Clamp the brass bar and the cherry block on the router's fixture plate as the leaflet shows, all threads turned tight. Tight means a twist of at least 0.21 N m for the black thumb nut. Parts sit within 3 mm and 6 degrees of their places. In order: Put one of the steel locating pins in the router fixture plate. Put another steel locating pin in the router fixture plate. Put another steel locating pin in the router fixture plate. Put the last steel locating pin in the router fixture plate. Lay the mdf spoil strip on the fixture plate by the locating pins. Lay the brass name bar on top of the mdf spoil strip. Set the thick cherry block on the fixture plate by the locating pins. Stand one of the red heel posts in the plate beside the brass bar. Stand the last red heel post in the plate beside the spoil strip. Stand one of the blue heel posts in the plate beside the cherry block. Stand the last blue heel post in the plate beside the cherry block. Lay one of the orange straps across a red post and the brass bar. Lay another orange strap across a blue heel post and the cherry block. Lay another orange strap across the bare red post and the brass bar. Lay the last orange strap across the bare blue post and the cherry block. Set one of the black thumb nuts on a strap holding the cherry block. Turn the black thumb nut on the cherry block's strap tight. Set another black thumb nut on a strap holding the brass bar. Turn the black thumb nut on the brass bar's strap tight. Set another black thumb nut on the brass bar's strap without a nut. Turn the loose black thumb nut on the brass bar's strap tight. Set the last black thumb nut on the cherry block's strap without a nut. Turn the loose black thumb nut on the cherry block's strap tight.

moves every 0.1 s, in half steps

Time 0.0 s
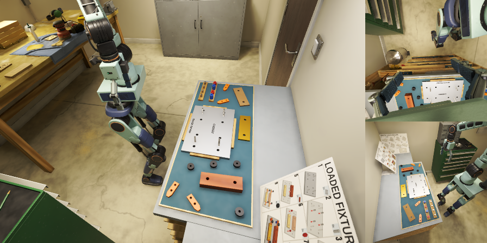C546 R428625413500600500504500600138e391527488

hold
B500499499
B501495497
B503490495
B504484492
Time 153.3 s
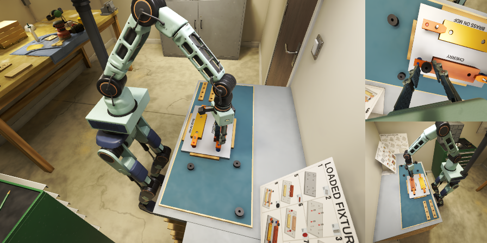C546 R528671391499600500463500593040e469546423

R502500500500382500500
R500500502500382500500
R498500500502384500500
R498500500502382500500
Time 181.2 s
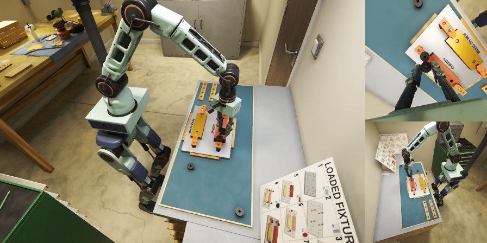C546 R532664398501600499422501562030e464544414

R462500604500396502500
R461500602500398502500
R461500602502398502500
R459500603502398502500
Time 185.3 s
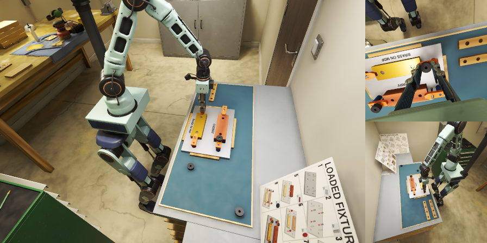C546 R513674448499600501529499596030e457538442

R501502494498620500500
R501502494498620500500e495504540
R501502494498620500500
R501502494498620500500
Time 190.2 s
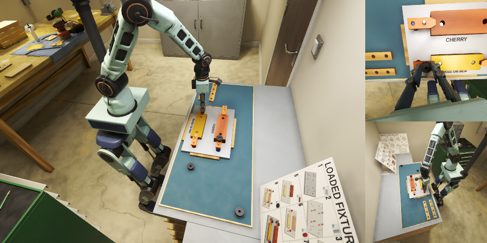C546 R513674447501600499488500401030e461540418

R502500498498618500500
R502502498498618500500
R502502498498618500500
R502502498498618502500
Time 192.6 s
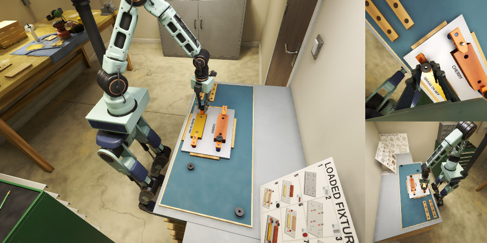C546 R513674448501600501579500439030e454540459

hold
hold
R503500493500500500500
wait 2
R500500500500500500500
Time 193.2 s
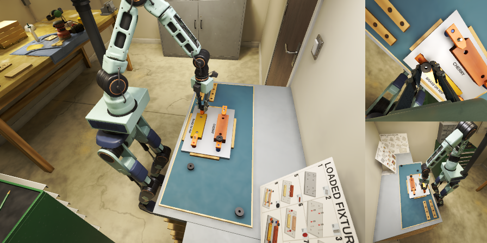C546 R513674448501600501576500435030e454541460

hold
hold
hold
R501500496500496500510
R503500495498488500500
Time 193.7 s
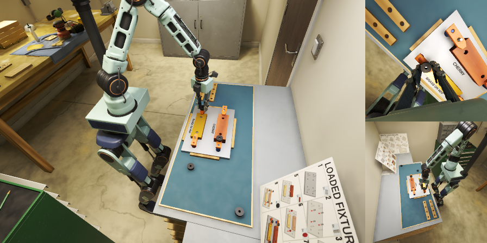C546 R513674448501600501576500435030e454540460

R503500495498450500500
R500502498500410502500
R500500500502390502500
R500500500502384500500
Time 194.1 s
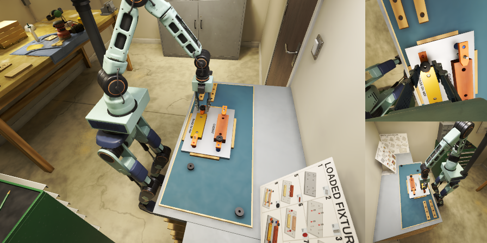C546 R513674447500600501599500488040e455540454

R498500500500384500500
R498500500500384500500
R500500502502384502500
R500500500502382502500
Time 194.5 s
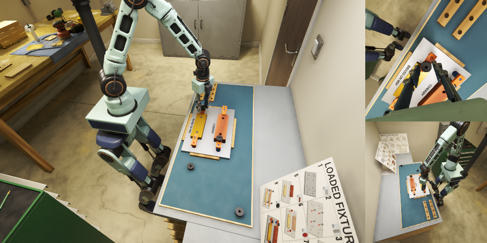C546 R513674447499600501572500569040e457538447

R500500500500384500500
R498500502500382500500
R498500502502384500500
R500500500502382500500
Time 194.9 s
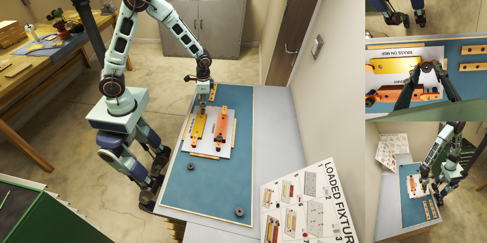C546 R513674448499600500492500600040e458538440

R500500500500382500500e504500479
R500500500500384500500
R500500500502382500500
R500500500502386502500
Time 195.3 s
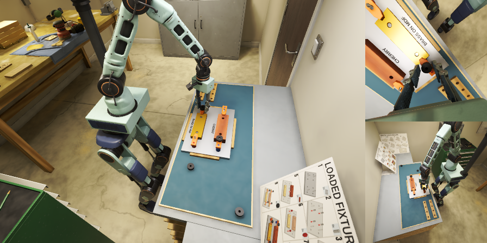C546 R513674447499600499417500556040e459538435

R500500500500384500500
R500500502500384500500
R498500500502384500500
R500500500502384500500
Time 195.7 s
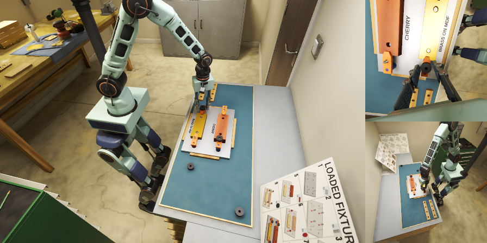C546 R513674447500600498404499471040e460539428

R500500500502382500500e501504473
R500500502502384500500
R500500502502382498500
R500500500502382498500
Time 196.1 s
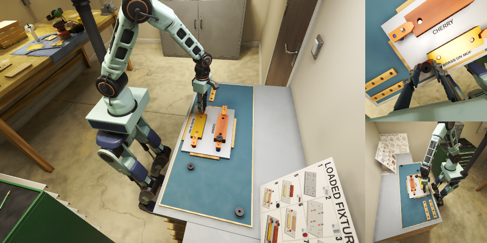C546 R513674447501600499462500407040e460540421

R498500500502384500500
R500500500500394500486
R500500500500434500500
R500500500502488500500
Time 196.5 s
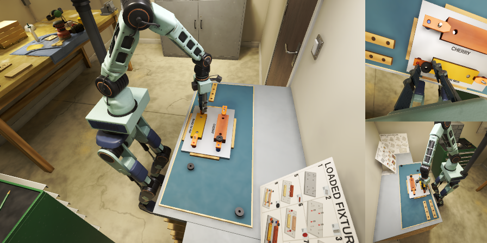C546 R513674447501600500533499406033e462542414

R500500500500548500500
R500500500498594500500
R500502500498616500500
R500502498498618500495
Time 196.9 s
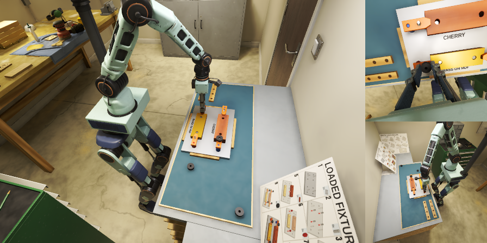C546 R513674447501600499476500403030e461540420

R500502498498616502500
R500502498498618502500
R500502498498618502500
R500502498498618502500
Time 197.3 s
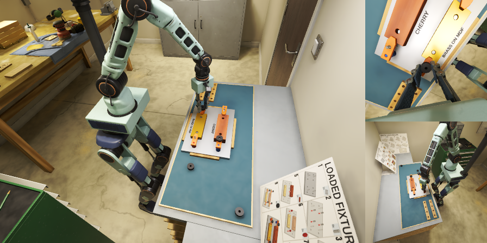C546 R513674448501600499409500458030e460539427

R500502498496614503500
R500502498496618503500
R500502498498616502500
R499502496500616502500
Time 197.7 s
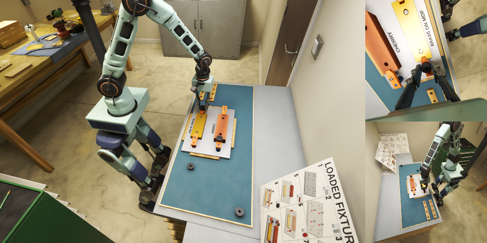C546 R513674448500600499409500542030e459538434

R499502496498618502500
R501502496498616502500
R501502496498616502500
R501502496498618500500
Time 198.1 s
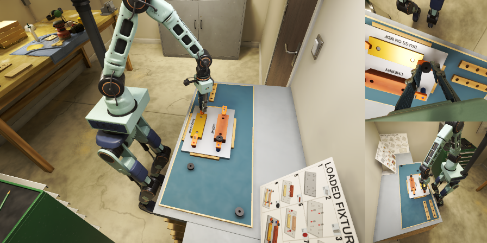C546 R513674448499600500475499597030e458538439

R501502496498618500500
R501502496498616500500e496502535
R501502496498616500500
R501502496498616500500
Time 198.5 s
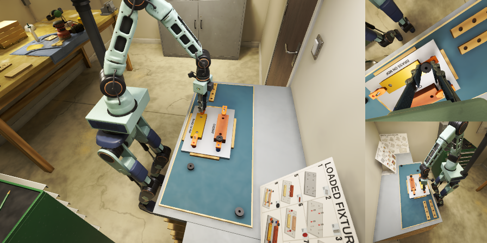C546 R513674448499600502560499580030e457538446

R501502496498616500500
R501502496498616500500
R501502494498618500500
R503502493498618500500
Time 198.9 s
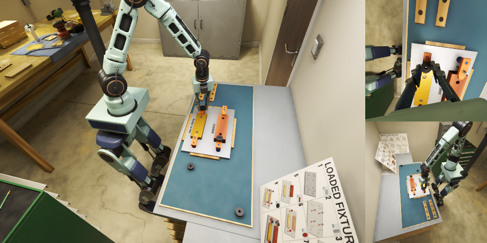C546 R513674448501600502600499504030e455539452

R503502493498616502500
R503500493498610502500
R503500493498568500500
R503500493498526500500
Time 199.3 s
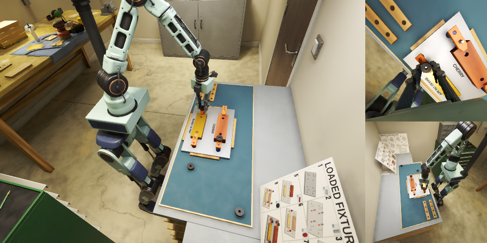C546 R513675448501600502577500437030e454540459

hold
hold
R500500500500500500500
hold
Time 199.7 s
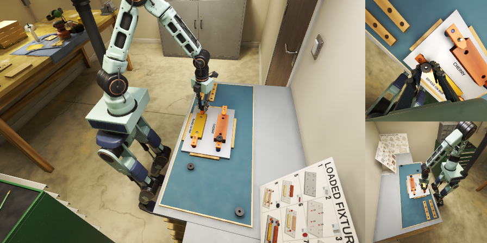C546 R513675448501600502575500434030e454541460

hold
hold
R501500496498496500510
R503500493498486500500
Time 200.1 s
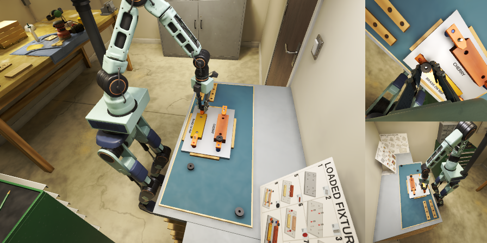C546 R513675448501600501577500436034e454541460

R503500493498450500500
R500502500500410500500
R498500502500388500500
R498500500500384500500
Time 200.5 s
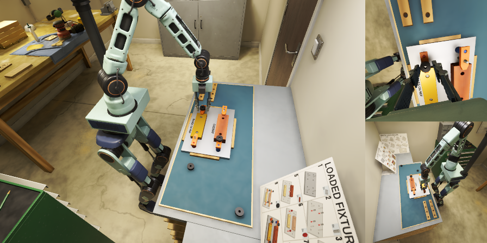C546 R513675447501600501600499499040e455539454

R500500500502384502500
R500500500502384502500
R500500500502380500500
R498500502500382500500
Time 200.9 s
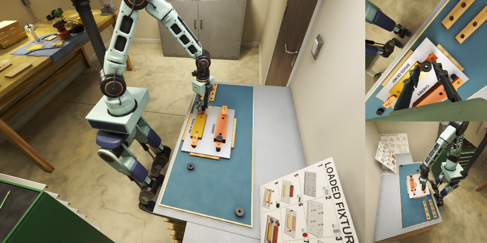C546 R513675447500600501564499577040e457538446

R498500502500382500500
R500500500500382500500
R500500500502382500500
R500500502502384502500
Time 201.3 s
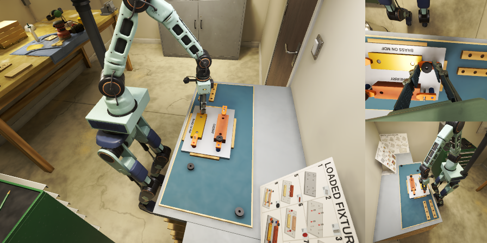C546 R513675447499600500481499598040e458538440

R500500500500384500500e507502481
R500500500500382500500
R500500500502384500500
R500500500502382500500
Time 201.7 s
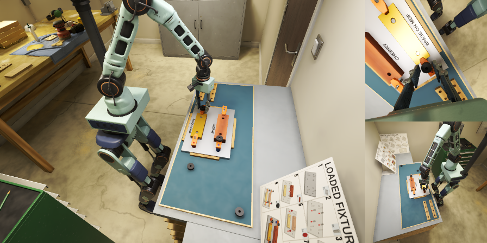C546 R513675447499600499412500547040e459538435

R500500500500384500500
R500500502500382500500
R500500500502382500500
R500500500502382500500
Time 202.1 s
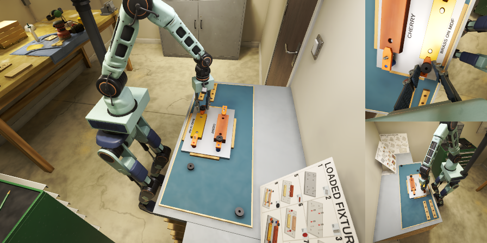C546 R513675447500600499408500461040e460539428

R498500500502382500500
R498500500502384500500e501504471
R500500500502382498500
R500500502502382498500
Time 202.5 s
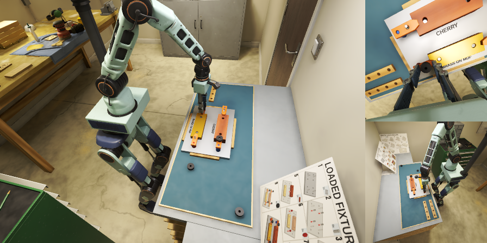C546 R513675447501600499473500404040e461540421

R500500500500384500500
R500500500500392500486
R500500500502436500500
R500500500502488500500
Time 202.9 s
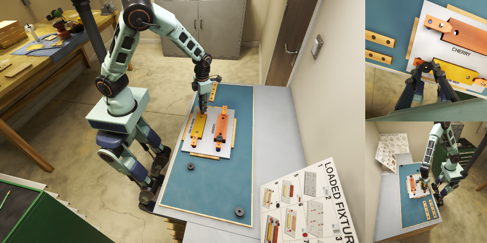C546 R513675447501600500534500406030e462542413

R500500500500548500500
R500502500498594500500
R500502500498616500495
R500502500498618502500
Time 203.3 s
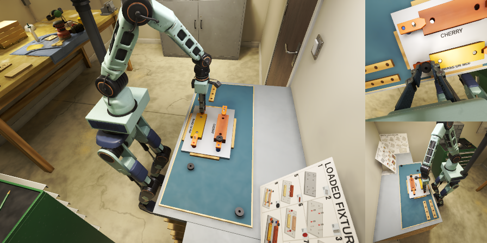C546 R513675447501600499466500406030e461540419

R500502498498618502500
R500502498498618502500
R500502498498616502500
R500502498496614503500
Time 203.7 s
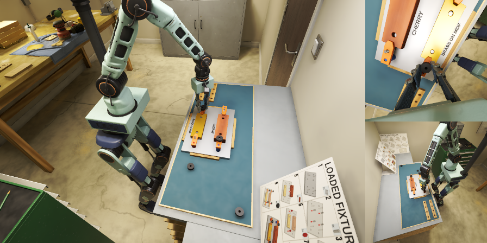C546 R513675448501600500405501468030e460539426

R500502498496616503500
R500502498498616502500
R500502498498618502500
R500502498498616502500
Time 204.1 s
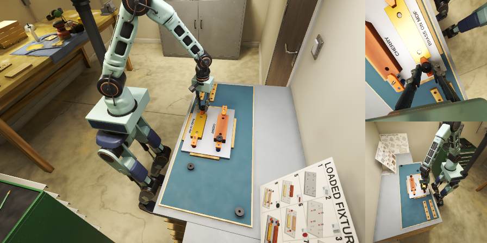C546 R513675448500600499415500553030e459538434

R500502498498614502500
R499502496498618502500
R501502496498616502500
R501502496498614500500
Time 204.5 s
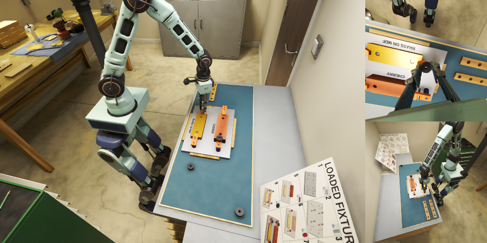C546 R513675448498600500486499599030e458538439

R501502496498618500500
R501502496498618500500
R501502496498618500500
R501502496498618500500
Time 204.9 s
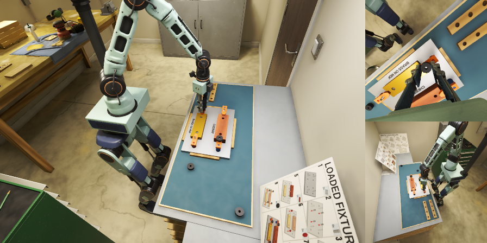C546 R513675448499600502568499573030e457538445

R501502496498616500500
R501502496496618501500
R501502496496616501500e494508544
R503502493498616500500
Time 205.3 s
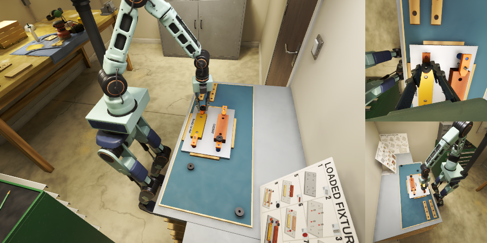C546 R513675448501600502600499493030e455539452

R503502493498616500500
R503502493498606500500
R503500493498568500500
hold
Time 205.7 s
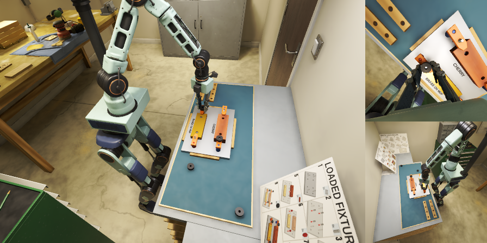C546 R513675448501600501576500435030e454541459

hold
hold
R500500500500500500500
hold
hold
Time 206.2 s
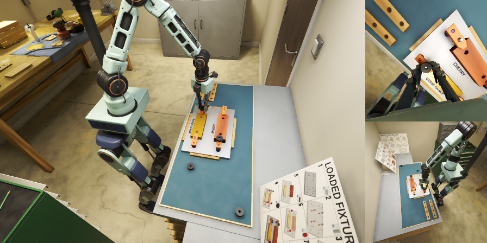C546 R513675448501600501576500435030e454541460

hold
R501500496500496500510
R503500493498488500500
R503502493498450500500
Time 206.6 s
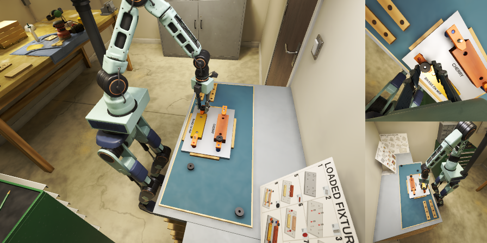C546 R513675447501600501581499442040e454541459

R500502500500410500500
R500500500502392500500
R498500500500388502500
R498500502500390502500
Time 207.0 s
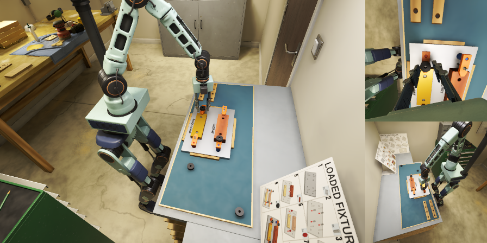C546 R513675447500600501598500518040e456539452

R500500502500390502500
R500500500502390500500
R500500500502390500500
R498500500502390500500
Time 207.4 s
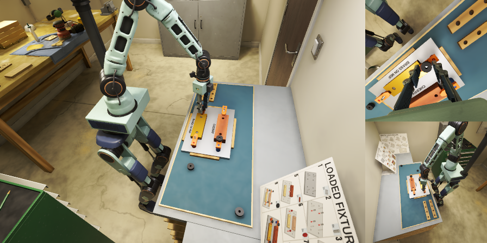C546 R513675447499600501553499585040e457539445

R500500502500390500500
R500500500500388500500
R500500500500392502500
R500500500502392502500
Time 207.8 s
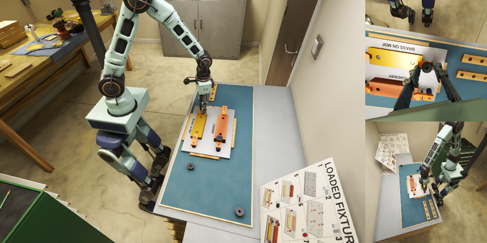C546 R513675447498600500471500596040e459538439

R500500500502390500500e502500479
R498500500502392500500
R498500502500390500500
R500500500500390500500
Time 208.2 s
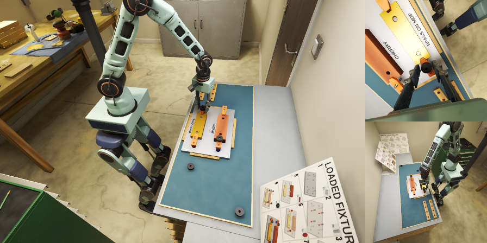C546 R513675447499600499410500543040e459539434

R500500500502390500500
R500500500502392500500
R500500500502398500482
R500500500500438500500
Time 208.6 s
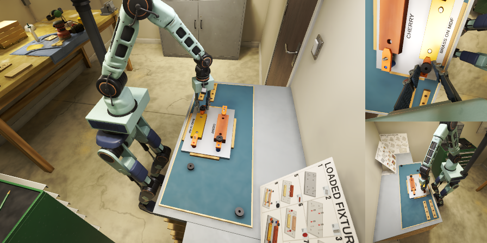C546 R513675447500600499403499474040e460539428

R500500500500490500500
R500500500500546500500
R498500500500588500500
R500500500498604500500
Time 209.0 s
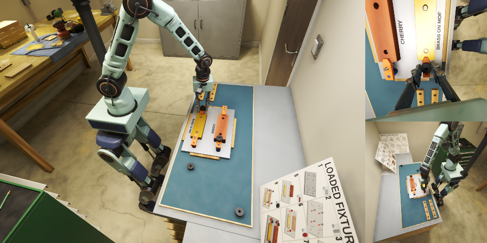C546 R513675447500600499400500509030e460539430

R500500500498606500500
R500500500498608500490
R502502500498608500500
R502502500498606500500
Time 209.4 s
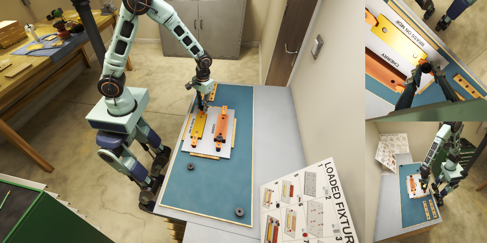C546 R513675448499600500439499579029e459538436

R502502498498604500500
R502502498498608500500
R504502497498606500500
R504502497498606500500
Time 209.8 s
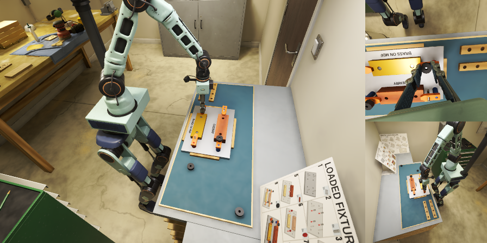C546 R513675448499600501515499599029e458538441

R503502495498604500500
R503500495498584500500
R503500495498562500500
R503500493498552500500
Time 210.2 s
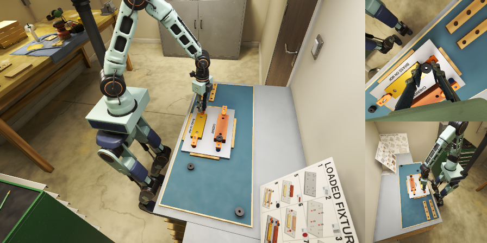C546 R513675448500600502567499574029e457538445

R503500493498550502500
R503500493498552502500
R503500493498552500500
R503500493496552501500
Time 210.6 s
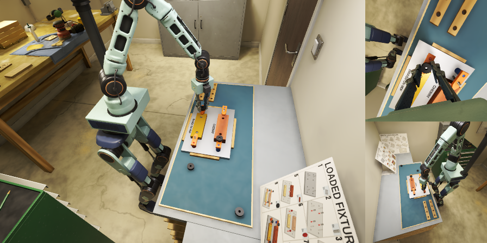C546 R513675448500600503590499543029e456539448

R503500493496548501500
R503500493498538500500
R503500491498526500500
R500500500500498500500
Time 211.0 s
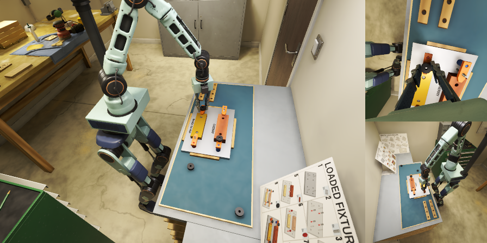C546 R513675448501600502598499521029e456539450

hold
hold
hold
hold
R500500498500508500500
